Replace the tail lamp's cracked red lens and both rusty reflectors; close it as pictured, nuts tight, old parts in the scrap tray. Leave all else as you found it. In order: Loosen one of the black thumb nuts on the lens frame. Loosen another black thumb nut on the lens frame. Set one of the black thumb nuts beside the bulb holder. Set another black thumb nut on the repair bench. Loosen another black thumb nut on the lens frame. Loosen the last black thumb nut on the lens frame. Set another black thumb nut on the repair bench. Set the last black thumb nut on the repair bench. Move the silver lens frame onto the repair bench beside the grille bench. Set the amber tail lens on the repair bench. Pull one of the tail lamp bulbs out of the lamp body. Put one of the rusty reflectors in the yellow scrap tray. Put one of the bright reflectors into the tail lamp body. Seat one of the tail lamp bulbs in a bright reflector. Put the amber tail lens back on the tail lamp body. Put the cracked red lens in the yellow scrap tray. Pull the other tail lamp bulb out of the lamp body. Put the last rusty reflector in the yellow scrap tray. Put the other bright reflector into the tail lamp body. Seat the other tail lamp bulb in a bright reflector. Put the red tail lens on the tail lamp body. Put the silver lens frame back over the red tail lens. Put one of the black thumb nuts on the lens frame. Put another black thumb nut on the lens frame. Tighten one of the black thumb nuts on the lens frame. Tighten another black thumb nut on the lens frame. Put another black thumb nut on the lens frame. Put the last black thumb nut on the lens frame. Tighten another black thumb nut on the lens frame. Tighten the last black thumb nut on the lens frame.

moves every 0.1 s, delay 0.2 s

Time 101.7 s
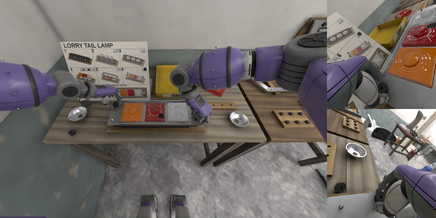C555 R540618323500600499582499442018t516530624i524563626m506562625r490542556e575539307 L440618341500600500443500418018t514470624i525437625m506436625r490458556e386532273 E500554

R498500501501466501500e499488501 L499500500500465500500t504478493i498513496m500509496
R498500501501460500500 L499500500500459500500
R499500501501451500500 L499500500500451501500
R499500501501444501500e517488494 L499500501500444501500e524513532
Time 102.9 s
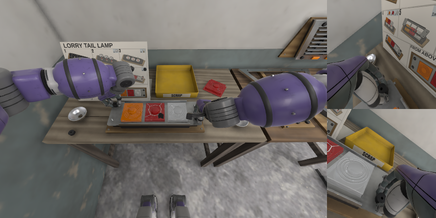C555 R539618323500600499510501599018t512529624i524561625m506563625r490543556e603534290 L440618342501600501600499491018t514471624i524438625m506437624r490457556e408550295 E500554

R499499500501478502500 L500500499499478500500t504479493
hold
Lt503481494i498510496
L499500500t503480493i498511496
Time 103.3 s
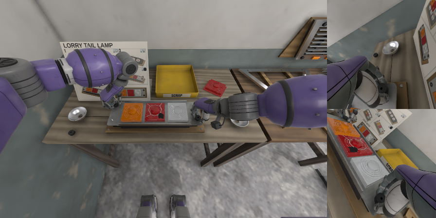C555 R539618323500600500450500586018t514528624i524561625m506562624r490543556e613532278 L441618341500600501586500551018t514471624i524438625m506437624r490457556e418548301 E500554

Lt503478493i498512496m500508497
hold
Rt502511497i499494498m500496498 Lt502489497i499506498m500504499
R498500500500502500500t500499500i500499500m500499500e500505499 L499500500500501500500t500501500i499500500m499500500e500495501
R498500500500504500500i500501500m500501500e501508499 L499500500500503500500i500499500m500499500e500492501
R499500500499505500500t500499500i500502500m500502500e501508499 L500500500500506500500t500501500i500498500m500498500e499493501
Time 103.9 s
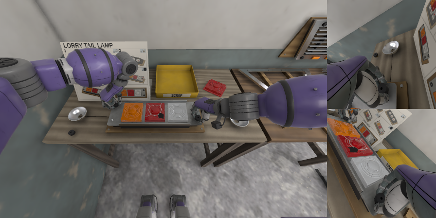C555 R540618323500600500450499586018t514528624i524561625m506562624r490543556e613532278 L441618342500600500586500551018t515471624i524437625m506437624r490457556e418548301 E500554

R499500499499509500500t501499500i500503500m500503500 L500500499500510500500t500501500i500498500m500497500
R499500499500516500500t501498500i500503500m500503500e499516500 L500500500500515500500t500502500i500497500m500497500
R499500500500528500500t501496500i500507500m500506500r500499504 L499500500500527500500t500505500i500495500m500495500r500502504
R501501500500544500500t501497500r500498506 L500500500500543500500r500501505e482487492
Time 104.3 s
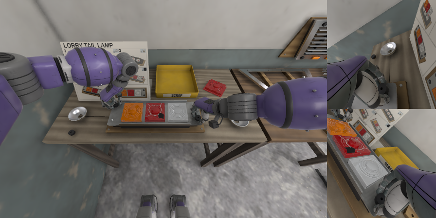C555 R539618323500600500455500589023t513525624i524562625m506564625r490543556e613535278 L441618341500600500589500545022t515473624i524435625m506435625r490457556e417545301 E500554

R500500500500554500500t501499500r500498508e468517536 L500500500500553500500t500502500i500497500r500501506
R499500501500558499500i500502500 L500500500500558500500m500499501r500501506
R499500501500557499500r500500504e456518535 L499500500500557499500r500501505
R499500499500558499500t500501500r500500502e453504535 L500499500500557499500
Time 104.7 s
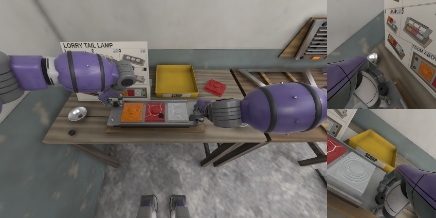C555 R539618322499600499516501599033t515522624i524570625m506570625r490541562e606543286 L440618342500600500599500485032t514478624i524430625m506430625r490458560e410541298 E500554

R500500500499559499500m501501501e451486535 L500499500501558499500
R500500501499558498500e454475530 L500501499500557499500
R500499501500558498500e459470523 L499500500500556499500
R500498501500556499500e470478515 L499499500501555499500
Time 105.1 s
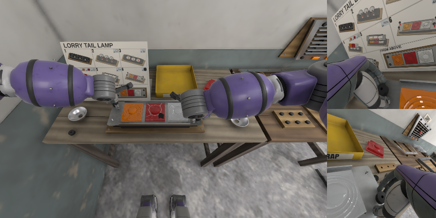C555 R539618322498600500585502553032t515523624i524570625m506570625r490540566e588545300 L441618342500600500552500415032t515477624i524430625m506430626r490459565e396535286 E500554

R500498500499547499500 L499500500501547499500
R501499500499533500500 L500499501500532499500
R501500501500520500500 L500498503500519499500
R500500501500515500500 L500500502500514499500
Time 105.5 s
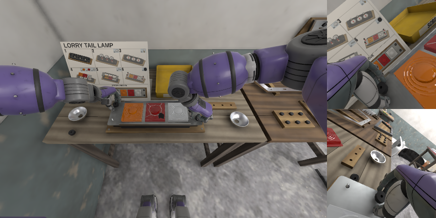C555 R539618323500600500597500476033t515523624i524570625m507571626r490540566e576538307 L441618341499600500476499403032t515477624i524430625m506430626r490459565e387531274 E500554

R499500500500514500500 L499500501500514499500
R500500500500514500500e499498500 L499500500500514500500
R501500500500514500500e497493501 L500500500500514500500e509485509
R500500500500515500500 L500500501500514500500e506493507
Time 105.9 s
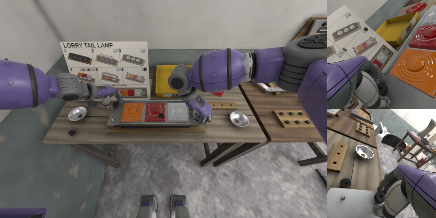C555 R539618323500600500587500451033t515523624i524570625m507571626r490540566e576540307 L441618341500600500451500413032t515477624i524430625m506430626r490459565e388526276 E500554

R500500500500515500500e500499501 L499500501500514500500e500504501
R500500500500517500500 L500500500500517500500
R500499500500518500500 L500499500500519500500
R500501499499519500500 L500501499500520500500e493530492
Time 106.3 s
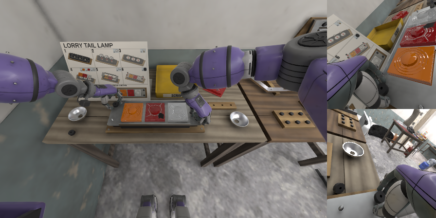C555 R539618322500600500574500433033t515523624i524570625m507571626r490540566e575538307 L440618341500600500434500425032t515477624i524430625m506430626r490459565e390523278 E500554

R500500500500519500500 L500499500500520500500
R500500501500519500500 L499500500500520500500e500521499
R501500500500525500500 L500500500501525500500
R500500500500537501500 L500501500500537500500
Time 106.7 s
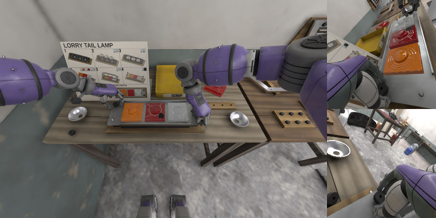C555 R539618323500600500552500415033t515523624i524570625m507571626r490540566e577540306 L440618341500600500415499447032t515477624i524430625m506430626r490459565e387534275 E500554

R500500500500548501500 L501500501500548500500
R501501501500555500500 L501500501500555500500
R501500500500557500500 L501500500500557500500e540508539
R500500500500557501500 L501501500500558500500
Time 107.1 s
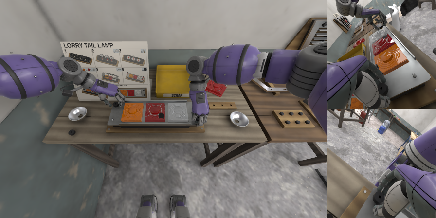C555 R539618323500600500501500400033t515523624i524570625m507571626r490540566e584542303 L440618341500600500400500497032t515477624i524430625m506430626r490459565e393542281 E500554

R500500499500557501500 L500500500500559501500
R501500499500557501500 L500501500500557502500e544498529
R501499500501557501500 L500500501501557502500
R500499499501553501500 L499499501501553502500e530492516
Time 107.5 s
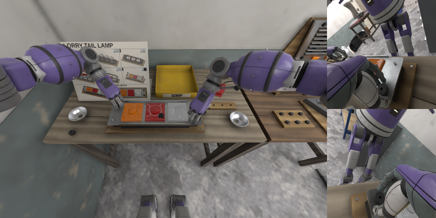C555 R539618323501600500425500434033t515523624i524570625m507571626r490540566e600543292 L441618341501600500433501574032t515477624i524430625m506430626r490459565e410546297 E500554

R499500499501547501500 L499499501500547502500
R499500500501534501500 L498500501500535502500
R499499500500516501500 L499501501500518501500
hold
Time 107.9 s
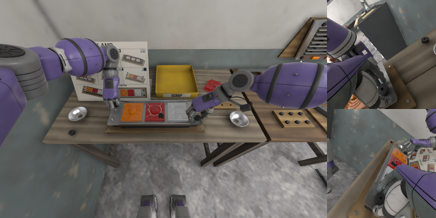C555 R539618323501600500400501507033t515523624i524570625m507571626r490540566e612540279 L441618342501600500505500600032t515477624i524430625m506430626r490459565e423543304 E500554

R499500500501500500500
L499500500
hold
hold
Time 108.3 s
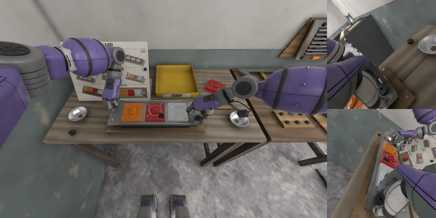C555 R539618323500600500402500521033t515523624i524570625m507571626r490540566e614539277 L441618342500600499520500598032t515477624i524430625m506430626r490459565e424543304 E500554

R500500500500499500500t500505500i500496500m500494500 L500500500500499500500t500494500i500505500m500505500
R500500500500497500500 L500500500500497500500
R500500500500495500500t500502500i500496500m500494499 L500500500500495500500i500505500m500506500
R499500500500493500500t500499500i500496500m500495500 L500500500500493500500t500499500i500501500m500501500
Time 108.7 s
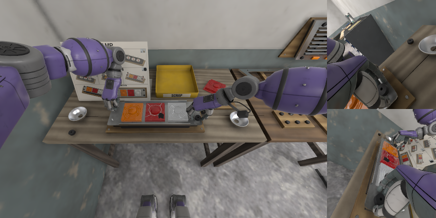C555 R539618323500600500402500521031t515524624i524570625m507570626r490540566e614539277 L440618342500600500520500598030t515476624i524431625m506431626r490459565e424543304 E500554

R499500500500488500500i500496500 L500500500500488500500t501494498i499502499m500502498e498499500
R500500500500481500500t500502500i500501500m499500500 L500500500500481500500t502486496i499505498m500505497r500500497
R501501500500465500500t500509498i499499499m499499498r500500499 L499500500500465500500t503478493i498509497m500509496
R500500500500450499500t501518496i499494498m499494497r500500497 L499500500500450500500t503479493i499509497r500500497e476504488
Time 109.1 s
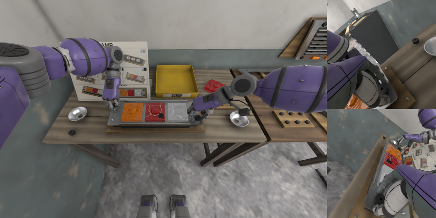C555 R539618323500600500400500509025t515524625i524564625m507562626r490540566e613540278 L441618342500600500508500600022t514473625i524435625m506435625r490459565e423543304 E500554

R499500500499443500500t502524493i499489497m500489496 L499500499500443500500t503479493i499510497m500508497r500500497
R498499500499441500500r500500497 L499499499500441500500e458498475
R498499499500442499500t501522493r500500497 L499499499500441499500r500500497
R499499499500442499500i498490497 L499499499500441499500m499509497r500499497e454493464
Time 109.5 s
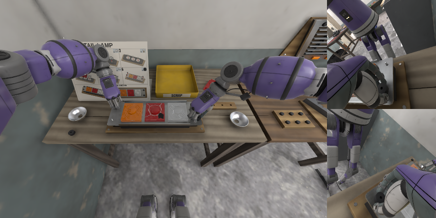C555 R540618323500600500416500446019t516528624i524564625m506562624r490540563e603543288 L440618342499600500445499584018t514470624i524436624m506437624r490459562e414544299 E500554

R499500499500441499500r500500497e460495527 L499499499500441499500
R500500500500442499500r500501497 L500499499500443499500
R500499500501449499500 L500499499500449499500r500499498
R500499501501457499500 L500499500500457500500e482485477
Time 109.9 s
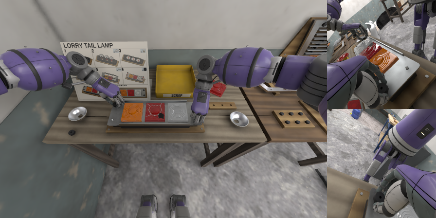C555 R539618323499600500487500401018t517528624i524563625m506561625r490540560e587543301 L440618342499600500401499512018t514470624i524437625m506437624r490458558e395541285 E500554

R500500501501462499500t499521493i498489497r500501498 L500500500501462500500
R500499501501467499500 L500499500501467500500
R499499501501473499500 L500499499500474499500
R499500502501476499500 L500500499500476499500e498492496
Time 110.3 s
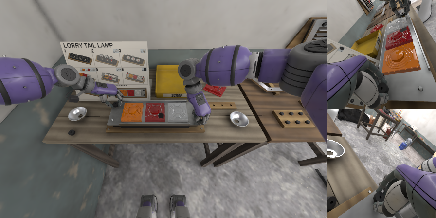C555 R539618322499600499552500415018t517529624i524564625m506561625r490542557e578541306 L440618342499600500416499446018t514470624i524436625m506437624r490457556e387535275 E500554

R500500501501477500500 L501500499500477500500e496504493
R499499501501476500500 L501500500500476500500
R499500502501472500500 L500500500499472500500
R499500502501467500500i498487495m500489495r500501500 L500500500500467500500
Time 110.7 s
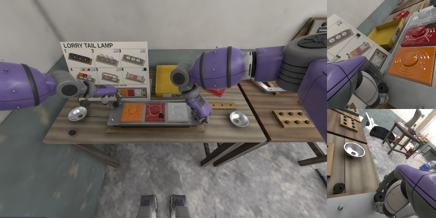C555 R539618322500600499580500440018t516530624i524565625m506562625r490542556e575539307 L440618342500600500441500419018t514470624i524436625m505437624r490457556e385533272 E500554

R499499502501464500500 L500500500500464500500
R499500502501458500500e503485500 L500500500500457500500
R499500502501449501500 L500500501500448501500
R499499502501444501500 L500500501500443501500
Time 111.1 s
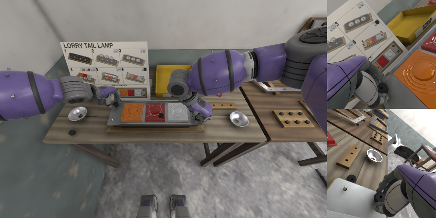C555 R540618322500600499599499483018t515530624i524564625m506562625r490543556e575536307 L440618342500600500483500401018t514470624i524436625m505437624r490457556e385538271 E500554

R498499502501441501500 L500500501499441501500e532514537
R498500502500441501500e535494483 L499500501499441501500
R497500501500442501500e551508472 L499500501499441501500
R497500500500442502500t504520493i498489497m499488495e561518459 L499500500499441501500t505479493i498509497
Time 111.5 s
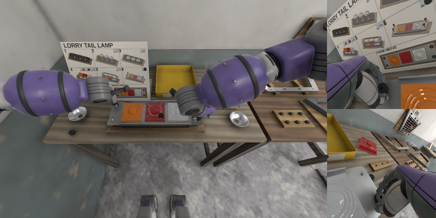C554 R540618323501600499581500559018t513530624i524564625m507563625r490543556e580529305 L441618342501600500560500420018t514470624i524437625m505437624r490457556e394545283 E500554

R497500500500442502500e562522448 L499500500499442501500
R498499500501442501500t506521493i499490497e552515447 L499500500498442501500e533503522
R498499500501442501500 L500500499498443500500e531486522
R498499500501459501500 L500500500499459500500e521485515
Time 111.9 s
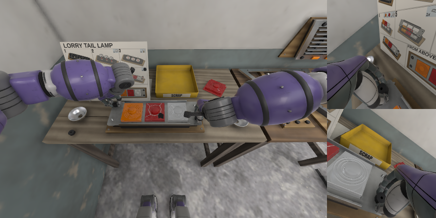C555 R539618323501600498506501600019t513529624i523562625m506563625r490543556e604535289 L440618342501600501600500495018t514471624i524437624m505438624r490457556e409551295 E500554

R498499500501483502500 L499500500499482500500
hold
hold
Rt503520494i498492498m500491497 L499500500499501500500t503481494m500507497
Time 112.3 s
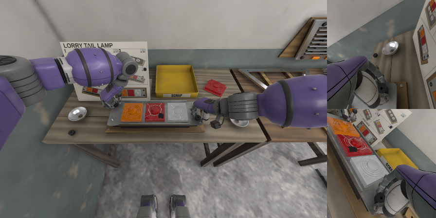C555 R540618323500600500450500587019t515528624i524562625m506561625r490543556e613532278 L440618342500600501586500551018t515471624i524437624m505438624r490457556e418547301 E500554

R497499500500503500500t501509498i499496499m500496499e501506499 L499500500499502500500t501491498i499504499m500503499
R497499500500505500500t500499500i500501500m500501500e501509498 L499500500499504500500t500501500i500499500m500499500
R498500500499507500500e501510499 L499500500499507499500
R498500499499513500500t501499500i500502500m500502500e501514499 L499500499499513499500t500501500i500498500m500498500
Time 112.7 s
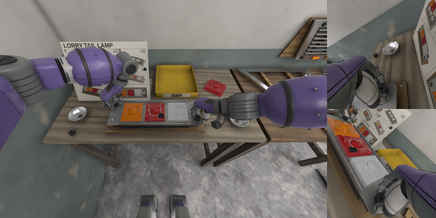C555 R540618323500600501451500587019t514527624i524562625m506562625r490543556e613533278 L440618342499600501587500550018t514471624i524437625m505438624r490457556e418547301 E500554

R499500499500520500500t501499500i500503500m500502500 L500501499499520500500t501502500i500498500m500498500
R499500499500535500500t501497500i500504500m500504500 L500500500500534500500t500503500i500496500m500496500
R499501500500551500500t501496500i500505501m500507500r500498504e474519530 L500500499500548500500t500503499i500498500e479486490
R499500500500558500500t501498500i500504501m500506500r500499505e463519539 L500500499500555500500
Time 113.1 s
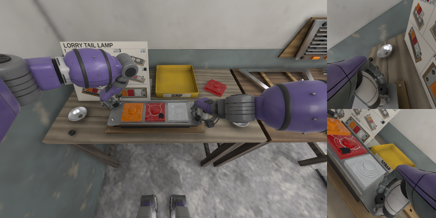C555 R539617323500600500468500595024t514525624i524564625m506564625r490543556e613539278 L440617342500600500595500532023t515474624i524435625m505435624r490457556e416546300 E500554

R500500500500560500500i500503500r500499505 L500500500500556500500t500501500i500498500m500498500r500501504
R500501500500559499500t500501500i500502500r500499505e455514535 L500500499499555500500m501498501r500501505e467487476
R499499499500558498500r500499505e452494536 L500498500500555499500i500498501m501498501r500501505
R499499500500559498500r500499504e452478534 L500500500500556499500r500501505
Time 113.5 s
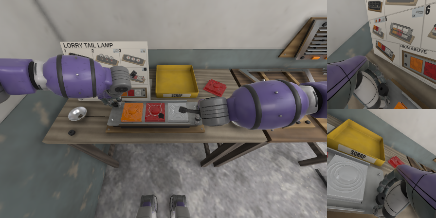C555 R539618323499600499545501589033t515522624i524569625m506571625r490542561e600547291 L440618341500600500590500457029t515477623i524432625m505432624r490458557e405540294 E500554

R500499500500558498500e457472527 L499501500500555499500i500499500m500499500r500501505
R501498500500559498500e465474519 L499500500500555499500
R501498500500556499500m501500500e478488510 L499499500500553499500
R500499500500544499500e487494505 L499499501501542499500
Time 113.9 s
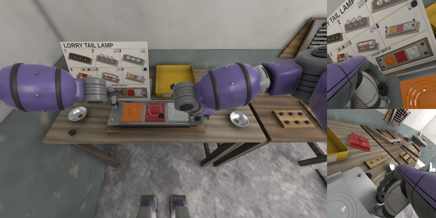C555 R539618323499600500594501534033t515523624i524570625m506571625r490541566e581541304 L441618342499600499538500407031t515477624i524430626m506430625r490459563e391535281 E500554

R500500500499531500500e493496503 L500499502501529498500
R500499501499524500500 L500500501500523499500
R501499500500523500500 L500500500499522499500
R501500500500523500500 L499499500499521500500e512477514
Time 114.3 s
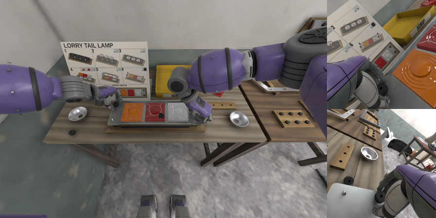C555 R539618323500600500591500459033t515523624i524570625m507571625r490540566e574537307 L441618341500600500465500406032t515477624i524430625m506430625r490460566e387530274 E500554

R501500500500520500500 L499499502500518500500e509485510
R500500500500516500500 L499500502501516500500
R499500500500515500500 L499500501501515500500
R499501499499515500500 L500501499500515500500
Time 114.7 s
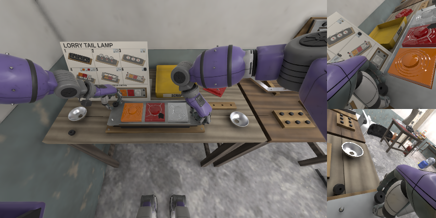C555 R539618323500600500573500431033t515523624i524570625m507571625r490540566e576539307 L441617341500600499438500421032t515477624i524430625m506430625r490460566e390522278 E500554

R500500500500515500500 L500500499500515500500
R501500500500515500500 L500499500500515500500e496521495
R501500500500515500500 L500500500500515500500
R500500500500523500500 L499501500500523500500e502522502
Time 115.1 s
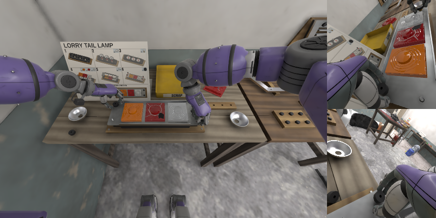C555 R539618323500600500555500417033t515523624i524570625m507571625r490540566e577540306 L441618342500600500422500437032t515477624i524430625m506430625r490460566e388529276 E500554

R500500500500538500500 L500500500500537500500
R500500500500550501500 L500500500500549500500
R500500501500554501500 L501500501500553500500
R501500500500556500500 L502500500500555500500
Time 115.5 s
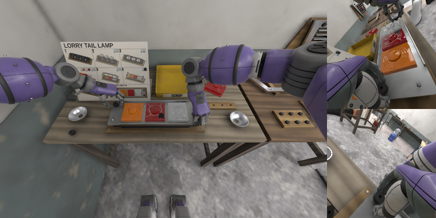C554 R539618323500600500528500404033t515523624i524570625m507571625r490540566e581542304 L440618342499600500408499462032t515477624i524430625m506430625r490460566e389539277 E500554

R501500499500556500500 L501500500500556500500
R501500500500557501500 L500500500500556500500e544504536
R500500500501557501500 L500501500500555501500
R500500499501549501500 L500500501501548502500e537496524
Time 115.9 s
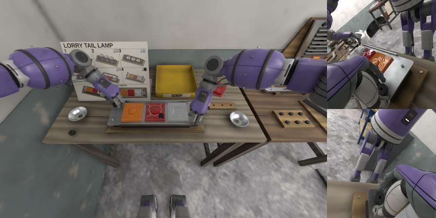C555 R539618323501600500440501420033t515523624i524570625m507571625r490540566e596544295 L441618341501600500413501550032t515477624i524430625m506430625r490460566e403545291 E500554

R500499499500527502500 L500499501500527502500
hold
hold
hold
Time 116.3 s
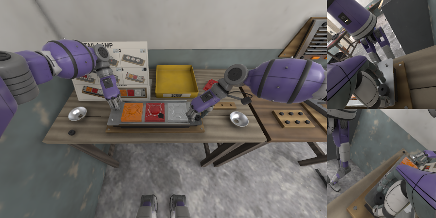C554 R539618323500600500403500474033t515523624i524570625m507571625r490540566e608542284 L441617341501600500460501592032t515477624i524430625m506430625r490460566e416544301 E500554

hold
hold
hold
R501500500 L499500501
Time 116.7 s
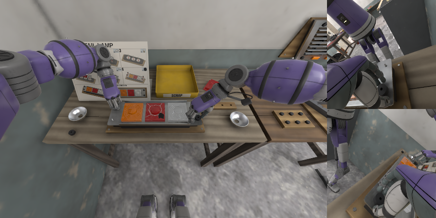C555 R539618323500600500403499475033t515523624i524570625m507571625r490540566e609543283 L441618341500600499460501592032t515477624i524430625m506430625r490460566e417544301 E500554

hold
L500500500
hold
Rt500502500i500498500m500498500 Lt500499500m500501500
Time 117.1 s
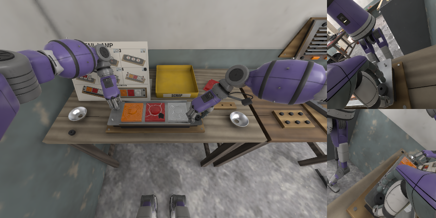C555 R540618323499600500403499474033t515523624i524570625m507571625r490540566e609543283 L440618342500600499460500592032t515477624i524430625m506430625r490460566e417544301 E500554

R499500500500499499500t500505500i500495500m500495500 L500500500500499500500t500496500i500506500m500505500
R500500500500498499500t500505500i500495500 L500500500501498500500i500509500
R500500500500496500500t500505500i500495500m500495500 L500500500501496500500t500496500i500504500m500505500
R499500500500494501500t500501500i500498500m500498500 L500500500500494500500t500497500i500504500m500505500
R499500500500489500500t500506498i500498499m499498499r500500499 L500500500499489500500t500497500i500499500
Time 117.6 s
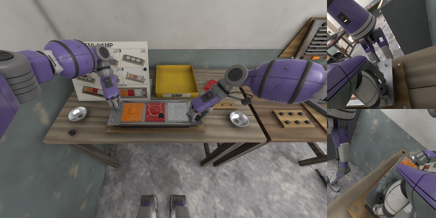C555 R540618323500600500404500473026t515526625i524566625m507567625r490540566e608542283 L441618342500600500459500591025t515474624i524434625m506433625r490460566e417544301 E500554

R499500500500483500500t501513496i499495498m499496498r500500497 L499500500500483500500t501495499i500502500m500502499
R499500500500468500500t502521493i499492497m499492496 L499500500500469500500t502486496i499506498m500505497r500500497e476497486
R499500500500452500500t501522493i498491497m500492497r500500497 L500500500500454500500t503479493i498511496m500509495
R498499500500444500500i499490497m500492497r500500497 L499500500500446500500r500500497
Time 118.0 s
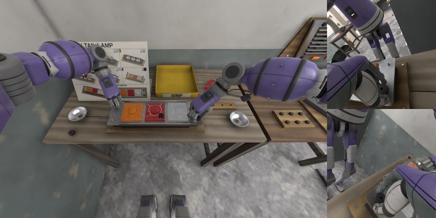C555 R540618323500600500409500458021t516528624i524563625m506564624r490540565e606543286 L440618342500600500444500583021t514473624i524436625m506436626r490460566e413545299 E500554

R498499500501442500500e459497530 L499499500500443499500t503479494i498511497m500510497r500500497e457492463
R498499500501443499500r500500497 L499499499500444499500
R499499500500442499500 L499499499500444500500r500500497
R499499500500450499500t499521493r500501497 L499500499501453500500i498512496r500499497e477487472
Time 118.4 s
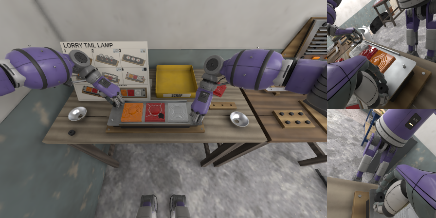C555 R540618322499600500455500411018t517529624i524563625m506562624r490540561e592544298 L441618341499600500406499533018t514470623i524437625m506437624r490460562e397542287 E500554

R499499500500460499500 L500500500501462499500
R499499500500466499500 L500500500501467499500t504480493m499511495r500499497e492481490
R499499500500469499500r500501498 L499500500500470500500
R499500500500472500500 L499500499500474500500e498484497
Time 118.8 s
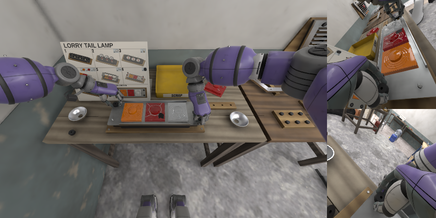C555 R540618323500600500536500407018t517530624i524563625m506563624r490541558e580543305 L440618342499600500411499454018t514470624i524437625m507437625r490459558e387537275 E500554

R499499500500475500500 L500500499500477500500m500509496r500499499e497496495
R499499500500476500500 L501500499500477500500
R499499499500477500500 L500500499500477500500
R499499499501474500500 L500500499500475500500
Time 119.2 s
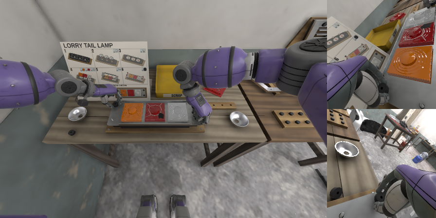C555 R540618323500600500568500426018t516530624i524563625m506563624r490542556e576541306 L440618341499600500433500426018t515470624i524437625m506437625r490458556e386531273 E500554

R499500500501466500500e497489502 L500500499499467500500
R499500500500459500500 L500500500500460500500
R500499500500453500500 L500500500500454500500
R500499500500447500500 L500500500500447500500
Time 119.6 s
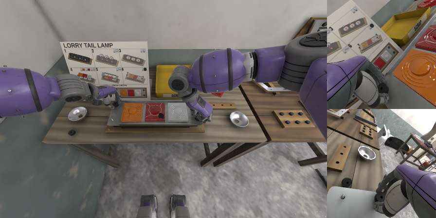C555 R540618323500600500594500465018t516530624i525563625m506564624r490542556e575538307 L441618341500600499472499404018t515470624i524437625m506437625r490457556e385536271 E500554

R500500500500443500500 L500500500500444501500e526513534
R500500500500443500500 L500500500500444501500
R500500500500443500500e532489484 L500500501499443501500
R499500500500444501500e547504473 L500500501498444501500
